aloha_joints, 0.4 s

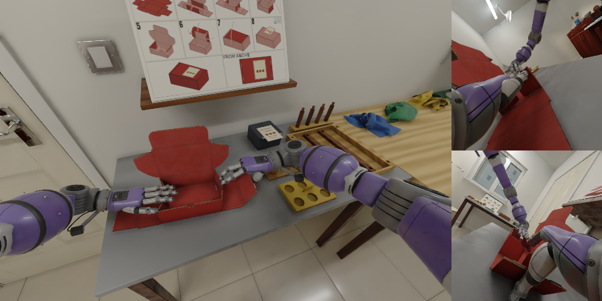R joints 67 44 -55 65 139 -68 -97, 503 -151 49, 1 59 -81, 11 81 58, 96, tips 15 -14 123, 23 104 125, 6 106 125, -10 40 66. L joints 86 34 -100 45 -11 71 57, 511 130 -10, -2 -53 -85, 6 85 -53, 29, tips 55 -104 74, 26 -143 97, 5 -154 102, -19 -142 100. Torso joints 439. Base. Head -15 42. Camera 162 -22 530, 72 -19 -67, -26 -97 0
[1.506, 0.593, -1.750, 0.780, -0.196, 1.231, 1.002, 0.31, 0.055, -0.104, 0.074, 0.026, -0.143, 0.097, 0.005, -0.154, 0.102, -0.019, -0.142, 0.100, 1.168, 0.775, -0.968, 1.138, 2.421, -1.187, -1.688, 1.00, 0.015, -0.014, 0.123, 0.023, 0.104, 0.125, 0.006, 0.106, 0.125, -0.010, 0.040, 0.066, 0.439, 0.000, 0.000, 0.000, -0.262, 0.732]

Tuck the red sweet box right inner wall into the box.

[1.502, 0.575, -1.766, 0.750, -0.211, 1.222, 1.019, 0.28, 0.055, -0.104, 0.074, 0.030, -0.138, 0.103, 0.005, -0.154, 0.102, -0.022, -0.134, 0.107, 1.174, 0.769, -0.962, 1.217, 2.399, -1.128, -1.623, 1.00, 0.015, -0.010, 0.124, 0.023, 0.106, 0.125, 0.006, 0.107, 0.125, -0.010, 0.040, 0.066, 0.439, 0.000, 0.000, 0.000, -0.262, 0.732]
